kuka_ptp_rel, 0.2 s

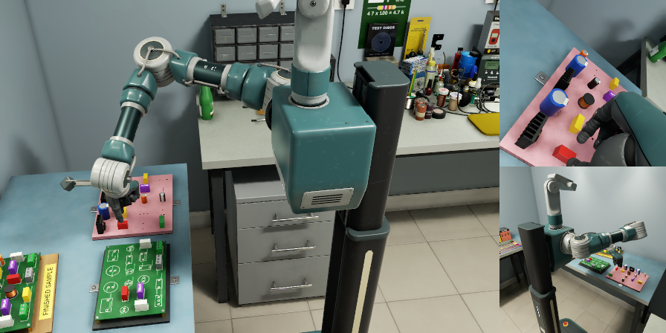R joints 99 32 -123 104 -101 96 -17, 488 -185 50, 0 0 -100, -1 -100 0, 9, tips 15 30 125, 15 64 125, 6 43 74, -10 40 66, -21 39 59. Torso joints 662. Base. Camera 295 856 885, -12 -82 -56, -99 14 0

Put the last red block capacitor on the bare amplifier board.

PTP_REL {A1 -0.66, A2 0.03, A3 -0.33, A4 -0.24, A5 -0.62, A6 -0.54, A7 0.17}
GRIP(9.8)
